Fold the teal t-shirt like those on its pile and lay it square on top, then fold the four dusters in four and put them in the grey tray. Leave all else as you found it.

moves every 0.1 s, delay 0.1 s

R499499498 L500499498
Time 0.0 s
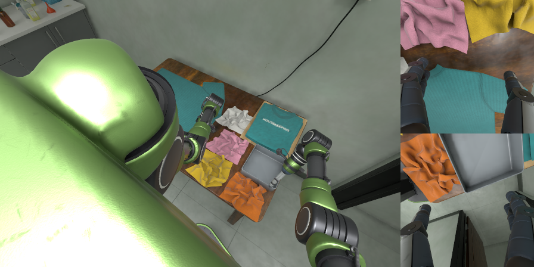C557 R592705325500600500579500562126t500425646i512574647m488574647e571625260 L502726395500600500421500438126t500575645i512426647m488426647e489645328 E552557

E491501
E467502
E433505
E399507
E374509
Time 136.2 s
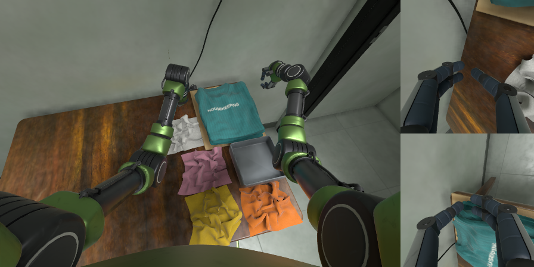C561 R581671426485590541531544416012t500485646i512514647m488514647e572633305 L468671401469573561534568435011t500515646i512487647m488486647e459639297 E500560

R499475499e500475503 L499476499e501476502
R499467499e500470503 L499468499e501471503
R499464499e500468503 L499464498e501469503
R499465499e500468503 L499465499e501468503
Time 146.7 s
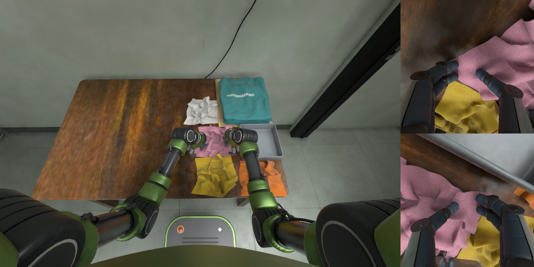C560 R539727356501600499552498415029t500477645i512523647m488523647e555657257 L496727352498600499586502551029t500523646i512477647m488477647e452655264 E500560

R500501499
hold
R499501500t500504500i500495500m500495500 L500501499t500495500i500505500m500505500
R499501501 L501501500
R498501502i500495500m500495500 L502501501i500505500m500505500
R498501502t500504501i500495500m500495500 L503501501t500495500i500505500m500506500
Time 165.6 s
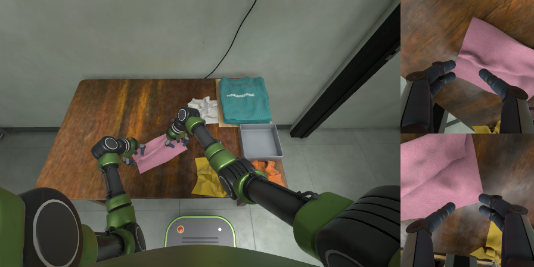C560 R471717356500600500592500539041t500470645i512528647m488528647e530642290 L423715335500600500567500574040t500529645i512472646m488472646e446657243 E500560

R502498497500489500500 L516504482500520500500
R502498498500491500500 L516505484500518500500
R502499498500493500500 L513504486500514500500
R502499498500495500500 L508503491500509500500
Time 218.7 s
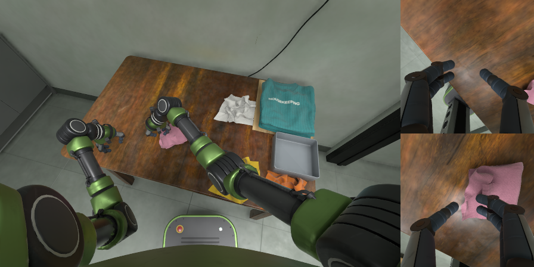C560 R453697364492599514590501543030t500476645i512523646m488523647e524635293 L400691344491599508580502560044t500531646i512470647m488470647e438654258 E500560

R534500513495501499500
R535502513495502499500
R537504514494503500500
R538507514493505500500
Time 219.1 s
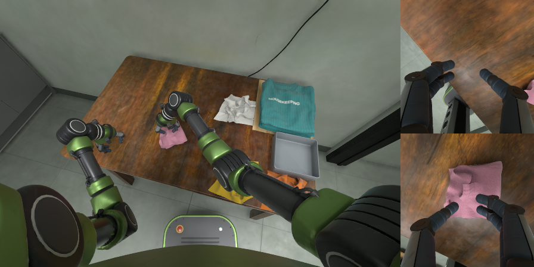C561 R461698367492599509591503540030t500476645i512523646m488523647e525636295 L398693344491599508580502560044t500531646i512470647m488470647e434655257 E500560

R538510514493506501500
R532513512493505500500
R524516509494504500500
R515519505495503500500
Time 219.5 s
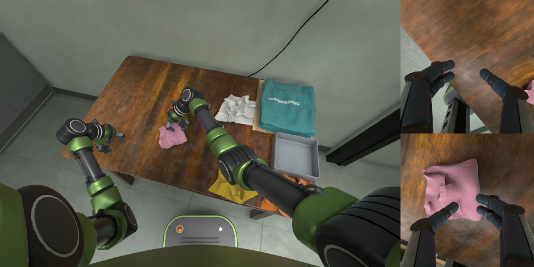C561 R471701371492600503593506535030t500476645i512523646m488523647e528635298 L398693343491599508580502560044t500531646i512470647m488470647e434655257 E500560

R508521502497502499500
R503521500498501499500
R501519499
R500512499
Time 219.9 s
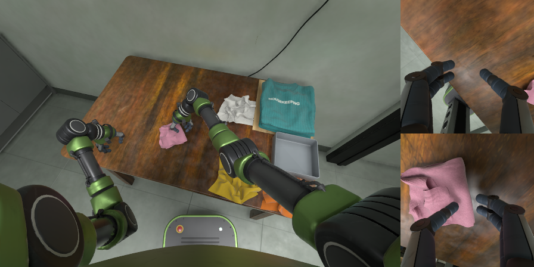C561 R474708372493600498594507533030t500476645i512523646m488523647e528632302 L398693343491599508580502560044t500531646i512470647m488470647e434655257 E500560

R501506499
hold
hold
hold
R500500498t500504500i500496500m500496500
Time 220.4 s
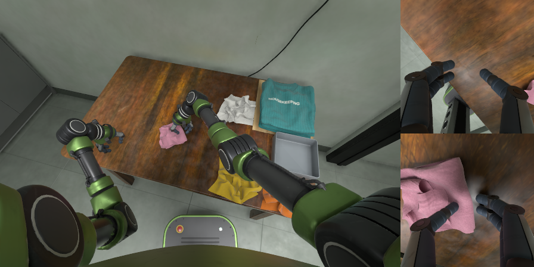C561 R474711373493600498594507533030t500476645i512523646m488523647e527630304 L398693343491599508580502560044t500531646i512470647m488470647e434655257 E500560

R498500498t500505500m500495500
R497500497i500496500m500495500
R497500497t500505500i500495500m500495500
R497500497t500505500m500495500
R497500498t500505500i500496500m500495500
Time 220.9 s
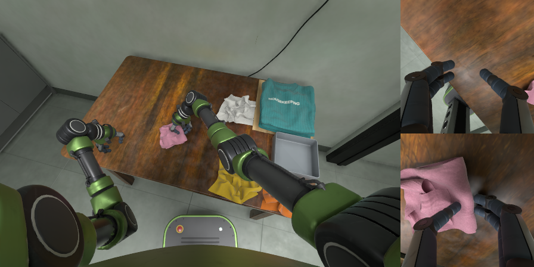C561 R473711372493600498594507533020t500481645i512519646m488518647e527630304 L398693343491599508580502560044t500531646i512470647m488470647e434655257 E500560

R497500498t500505500i500495500m500495500
R497499498t500505500m500495500
R497499497t500505500i500495500m500495500
R497499497t500505500i500495500m500495500
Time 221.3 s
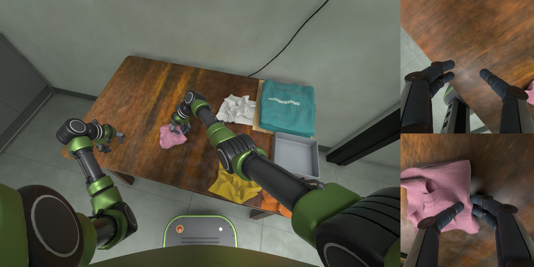C561 R472711372493600498594507533010t500487646i512514647m488513647e526629304 L398693344491599508580502560044t500531646i512470647m488470647e434655257 E500560

Rt500505500i500495500m500495500
Rt500505500i500495500m500494500
Rt500506500i500494500m500494500
Rt500502499i500494499m500493499
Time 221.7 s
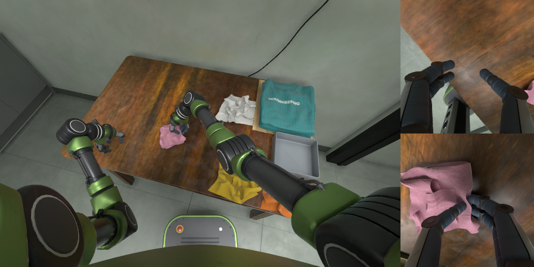C561 R471711371493600498594507533002t500491646i512510647m488510647e526629303 L398693343491599508580502560044t500531646i512470647m488470647e434655257 E500560

R501501499i500493499m500497499
Ri500492499
hold
Rt500505498i500497498m500495498
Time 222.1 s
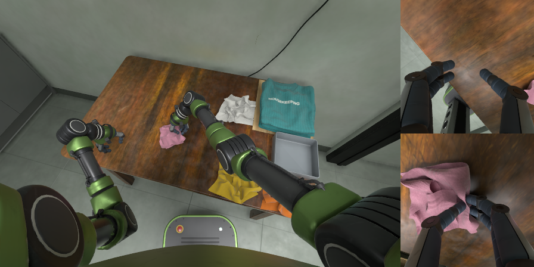C561 R471711372493600498594507533000t500489647i512505648m488508648e526629304 L398693344491599508580502560044t500531646i512470647m488470647e434655257 E500560

Rt500510496i500494497m500492497
Rt500514494i500491495m500489495
R501500499t500514494m500488495
R501496498
R501490498502500498500
R501483498503500497500m500490496
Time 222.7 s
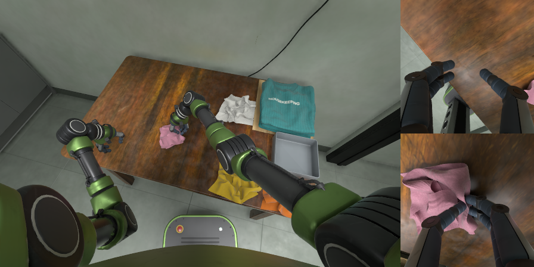C561 R471711372493600498594507533000t500491646i512505647m488506647e526629304 L398693344491599508580502560044t500531646i512470647m488470647e434655257 E500560

R500476498504500496500
R501470498505500495500
R501466498507500494500
R503463498508501493500
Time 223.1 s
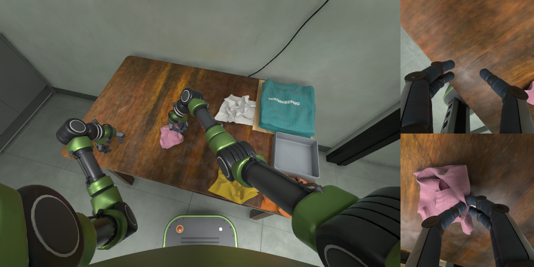C561 R471703371498600502594502533000t500491646i512505647m488506647e526633299 L398693343491599508580502560044t500531646i512470647m488470647e434655257 E500560

R505462497508502493500
R507462496508503492500
R509463496508503493500
R511465495507503493500
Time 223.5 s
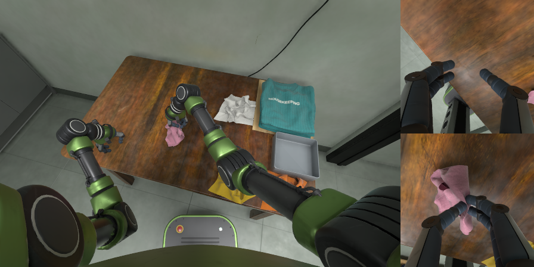C561 R473690371507599512595490530000t500491646i512505647m488506647e527638293 L398693343491599508580502560044t500531646i512470647m488470647e434655257 E500560

R513467495507503494500
R516470495506504495500
R519471496506504495500
R523472496505504496500
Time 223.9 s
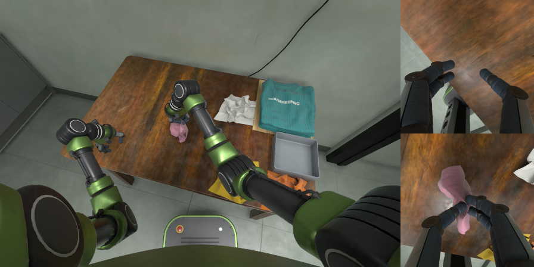C561 R477681370513597519595482526000t500491646i512505647m488506647e528640289 L398693344491599508580502560044t500531646i512470647m488470647e434655257 E500560

R527474497505504496500
R528476498504504497500
R527480497504504497500
R523484498
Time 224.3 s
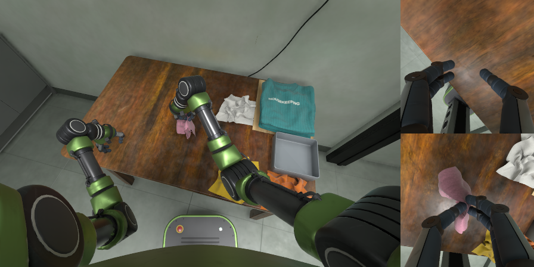C561 R485674369517596523595478521000t500491646i512505647m488506647e530642287 L398693344491599508580502560044t500531646i512470647m488470647e434655257 E500560

R519488498502503498500
R513492498
R507496498501501499500
hold
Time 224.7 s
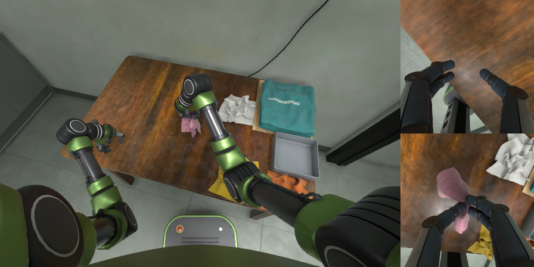C561 R490670369519595524595476518000t500491646i512505647m488506647e532644286 L398693344491599508580502560044t500531646i512470647m488470647e434655257 E500560

R502499499
hold
hold
hold
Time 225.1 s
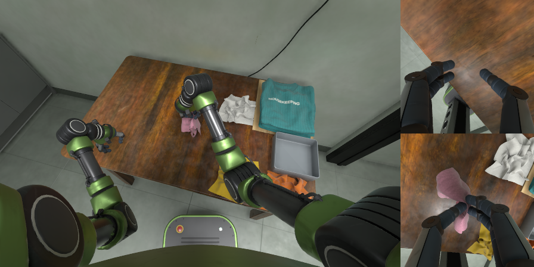C561 R491670369520595525595476518000t500491646i512505647m488506647e532644286 L398693344491599508580502560044t500531646i512470647m488470647e434655257 E500560

hold
hold
hold
hold
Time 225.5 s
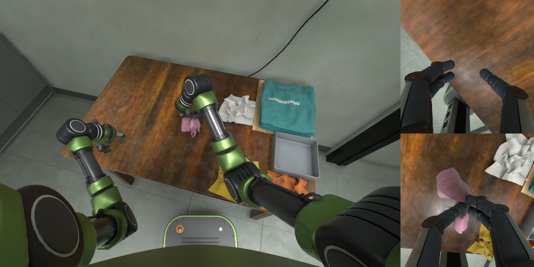C561 R491670369520595525595476518000t500491646i512505647m488506647e532644286 L398693344491599508580502560044t500531646i512470647m488470647e434655257 E500560

hold
hold
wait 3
B500500498
B500500487
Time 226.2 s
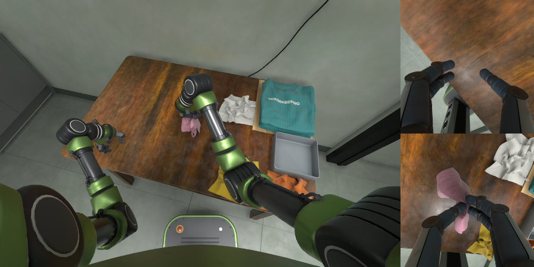C561 R491670369520595525595476518000t500491646i512505647m488506647e532644286 L398693344491599508580502560044t500531646i512470647m488470647e434655257 E500560

B500500469
B500500451
B500500440
B500500435
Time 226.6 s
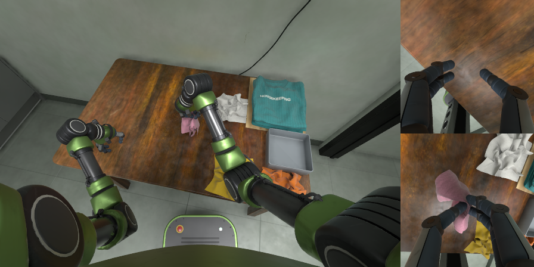C561 R494670369520595524596475516000t500491646i512505647m488506647e534644285 L401693346492599509581502558044t500531646i512470647m488470647e435655259 E500560

B500500438
B500500449
B500500465
B500500484
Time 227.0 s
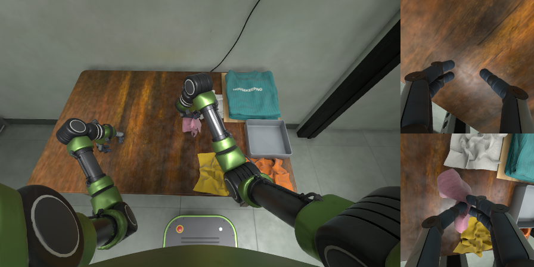C560 R490669369520595524595476517000t500491646i512505647m488506647e531643286 L397692345491599508581502559044t500531646i512470647m488470647e433654258 E500560

hold
hold
hold
hold
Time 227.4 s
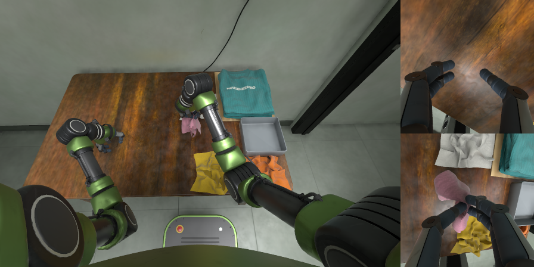C560 R488669369520595525595476519000t500491646i512505647m488506647e530643286 L395692343491599508580502560044t500531646i512470647m488470647e432654257 E500560

hold
hold
hold
hold
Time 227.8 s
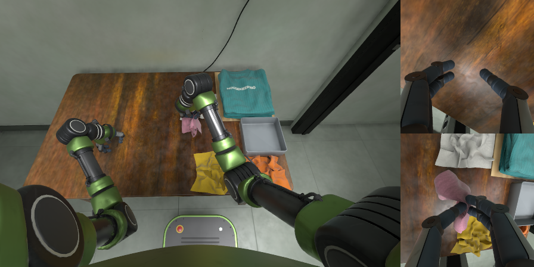C560 R488669369520595525595476519000t500491646i512505647m488506647e530643286 L395692343491599508580502560044t500531646i512470647m488470647e432654257 E500560

hold
hold
hold
hold
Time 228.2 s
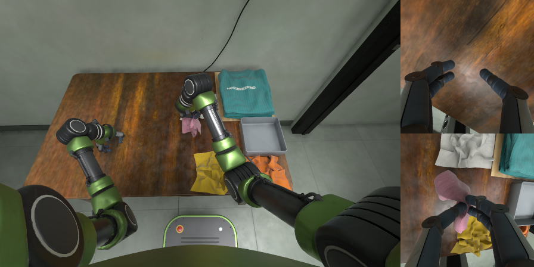C560 R488669369520595525595476518000t500491646i512505647m488506647e530643287 L395692343491599508580502560044t500531646i512470647m488470647e432654257 E500560

hold
hold
hold
hold
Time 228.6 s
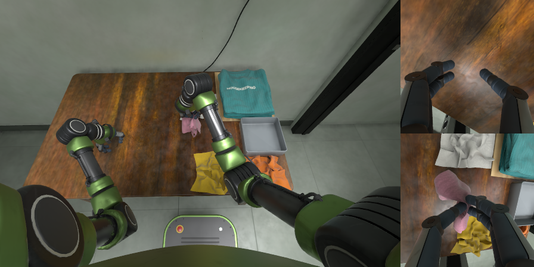C560 R488669369520595525595476518000t500491646i512505647m488506647e530643286 L395692343491599508580502560044t500531646i512470647m488470647e432654257 E500560

hold
hold
hold
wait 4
R508499498500501501500
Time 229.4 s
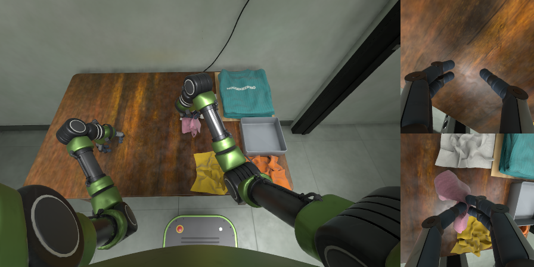C560 R488669369520595525595476518000t500491646i512505647m488506647e530643286 L395692343491599508580502560044t500531646i512470647m488470647e432654257 E500560

R515500497501502501500
R524500495501503502500
R531501494501504502500
R537502493501505503500
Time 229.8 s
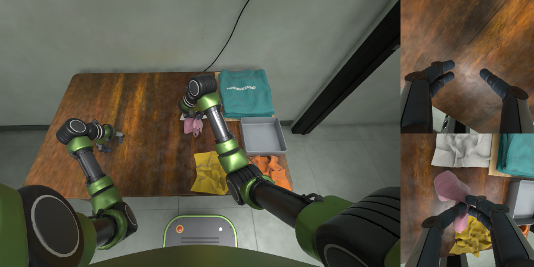C560 R493669369519595525596477516000t500491646i512505647m488506647e532644285 L395692343491599508580502560044t500531646i512470647m488470647e432654257 E500560

R542503493502505503500
R547504493502506504500
R551505492502506504500
R553506492501506505500
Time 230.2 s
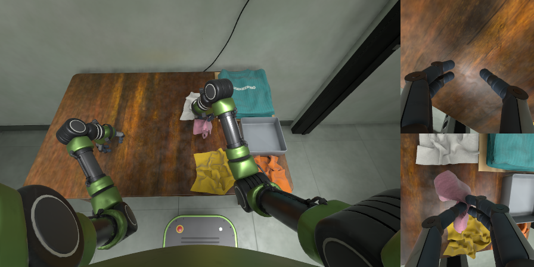C560 R505670367517595526597480510000t500491646i512505647m488506647e538647280 L395692343491599508580502560044t500531646i512470647m488470647e432654257 E500560

R553507492501505505500
R551508493500504505500
R549509494500504505500
R546510495500503505500
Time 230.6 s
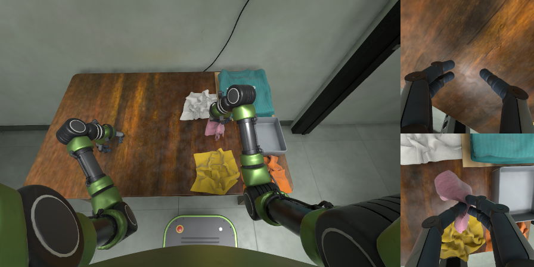C560 R523673365512596525599486505000t500491646i512505647m488506647e547651273 L395692343491599508580502560044t500531646i512470647m488470647e432654257 E500560

R544512495500503505500
R542513495500502505500
R541514495500501505500
R540515496500501504500
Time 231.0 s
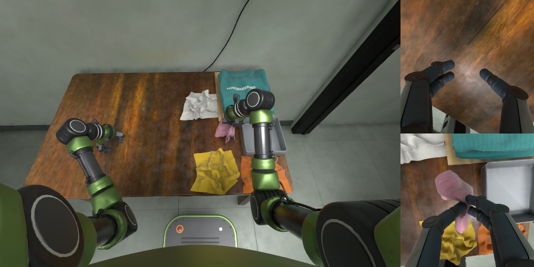C560 R537677363507597525600492502000t500491646i512505647m488506647e551652269 L395692343491599508580502560044t500531646i512470647m488470647e432654257 E500560

R538515497500500504500
R536516497499500504500
R534517497498499503500
R533518498497499503500
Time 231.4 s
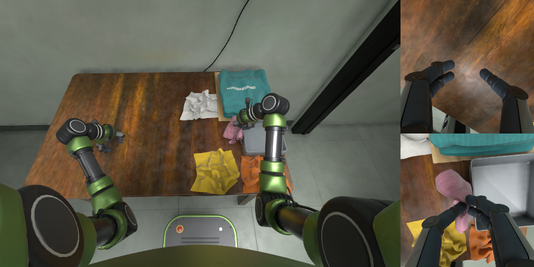C560 R547681363503597525600496502000t500491646i512505647m488506647e554653267 L395692344491599508580502560044t500531646i512470647m488470647e432654257 E500560

R532519499497499503500
R531519499497500502500
R530519499497500501500
R529518499497500501500
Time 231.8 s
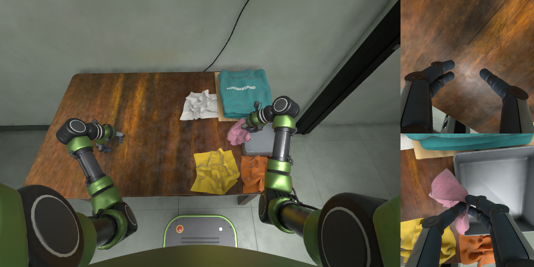C560 R557688363500598521600499503000t500491646i512505647m488506647e556652269 L395692344491599508580502560044t500531646i512470647m488470647e432654257 E500560

R528518499497500500500
R525517499497500499500
R523516499497500497500
R520514499498501497500
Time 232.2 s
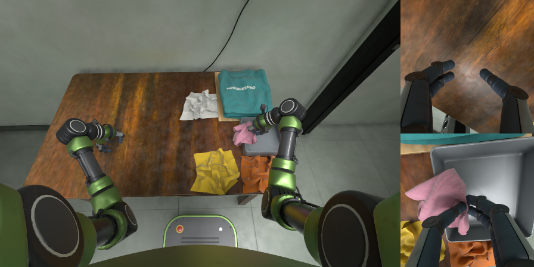C560 R565694362500598518600500503000t500491646i512505647m488505647e559651271 L395692344491599508580502560044t500531646i512470647m488470647e432654257 E500560

R517511500498501497500
R513509500498501497500
R511507500
R507505499499500498500
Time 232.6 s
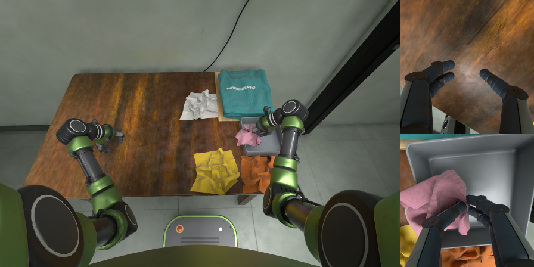C560 R570697363503599515600497502000t500491646i512505647m488505647e560651272 L395692343491599508580502560044t500531646i512470647m488470647e432654257 E500560

hold
hold
hold
hold
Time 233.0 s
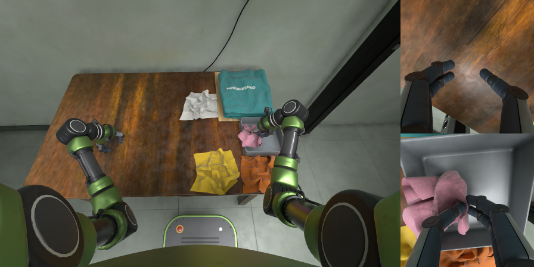C560 R572698362504599515600495503000t500491646i512505647m488505647e561651273 L395692343491599508580502560044t500531646i512470647m488470647e432654257 E500560

hold
hold
hold
R499500499
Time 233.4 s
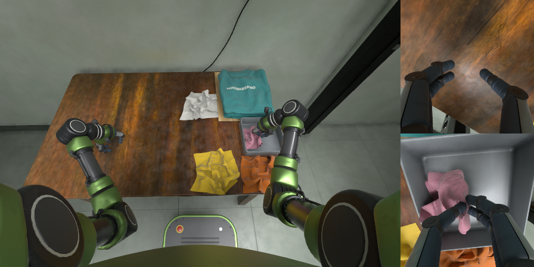C560 R572698363504599515600495503000t500491646i512505647m488505647e561651273 L395692343491599508580502560044t500531646i512470647m488470647e432654257 E500560

hold
hold
R503500500500500499500
R506502500
R511504500499500498500
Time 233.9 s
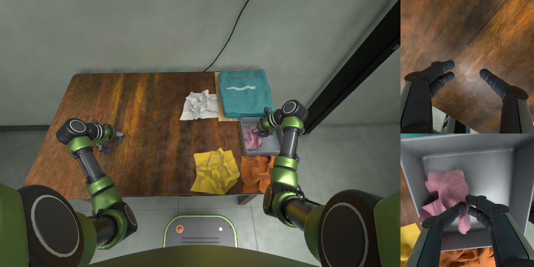C560 R572699363505599515600495503000t500491646i512505647m488505647e561651273 L395692343491599508580502560044t500531646i512470647m488470647e432654257 E500560

R514506499499501497500
R516508499498501496500
R516509499498501495500
R516510500498501494500
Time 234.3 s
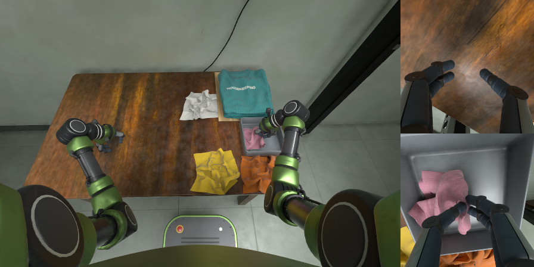C560 R577701363508599513600491502000t500491646i512505647m488505647e562650274 L395692343491599508580502560044t500531646i512470647m488470647e432654257 E500560

R515510500499501494500
R515511499499500494500
R514511499499500494500
R512510499499500494500
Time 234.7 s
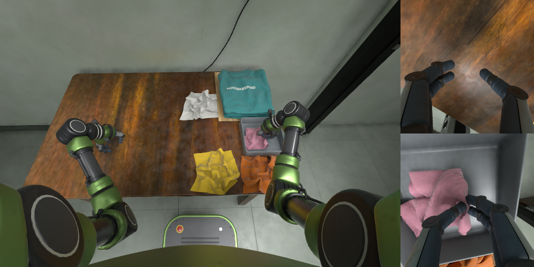C560 R581704363514598512599486502000t500491646i512505647m488505647e562650275 L395692343491599508580502560044t500531646i512470647m488470647e432654257 E500560

R509508499499501495500
R506505499
hold
hold
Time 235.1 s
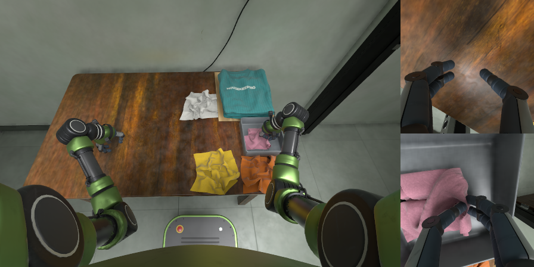C560 R584707363519598510598481501000t500491646i512505647m488505647e562649275 L395692343491599508580502560044t500531646i512470647m488470647e432654257 E500560

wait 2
Rt500510495i500493496m500493496
Rt500502497i500501498m500501498
R500500500500500499500t500492499i500510499m500510499
R501499500500500498500t500488500i500513500m500513500
R501499499500500497500t500488501i500513501m500513501
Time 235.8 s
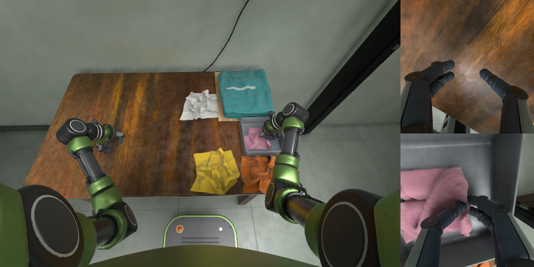C560 R584707363520598510598480501004t500488644i512510646m488510646e562649275 L395692343491599508580502560044t500531646i512470647m488470647e432654257 E500560

R502499499501500496500t500494501i500507501m500507501
R502499499501500496500
R503498499500500495500
R504497499500501494500
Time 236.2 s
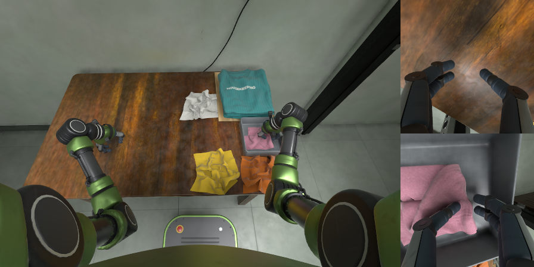C560 R585707363523597511597477501022t500480645i512519647m488519647e562650275 L395692343491599508580502560044t500531646i512470647m488470647e432654257 E500560

R505496499500501494500
R506495499500501494500
R507492499
R507488499501500498500
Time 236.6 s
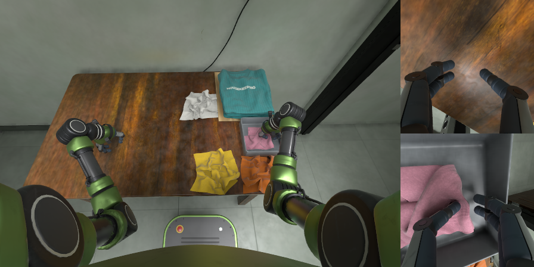C560 R587706363530595510595470500022t500480646i512519647m488519647e561650274 L395692343491599508580502560044t500531646i512470647m488470647e432654257 E500560

R507483499502500499500
R506479500502500500500
R503476501502500501500
R499474503502500502500
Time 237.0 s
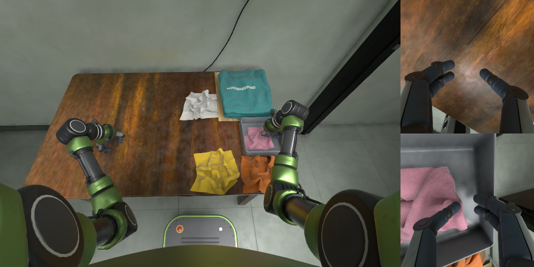C560 R589701363531594512595469499022t500480646i512519647m488519647e561650274 L395692343491599508580502560044t500531646i512470647m488470647e432654257 E500560

R495472506502499504500
R492470510502499506500
R490469513502499508500
R489472513501499508500
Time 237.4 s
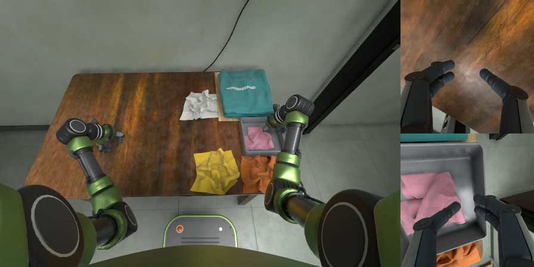C560 R588694365527595514596472500022t500480646i512519647m488519647e562649276 L395692343491599508580502560044t500531646i512470647m488470647e432654257 E500560

R490477511501499507500
R493485507
hold
hold
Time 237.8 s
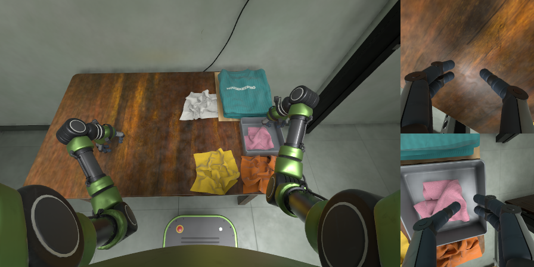C560 R584686369520597515598480500022t500480646i512519647m488519647e564647280 L395692343491599508580502560044t500531646i512470647m488470647e432654257 E500560

hold
hold
R496500499500501502500t500496500i500504500m500504500
R491500498500503504500t500494500i500507500m500507500
R484500496500505507500t500494500i500506500m500506500
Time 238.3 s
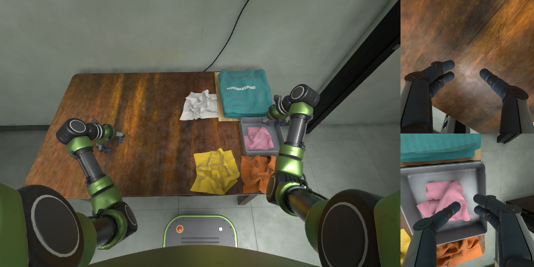C560 R584685369519597515598481500023t500479646i512520647m488520647e564647281 L395692343491599508580502560044t500531646i512470647m488470647e432654257 E500560

R479501495500507509500
R476502493500508509500
R475503492501509509500
R475504491501509509500
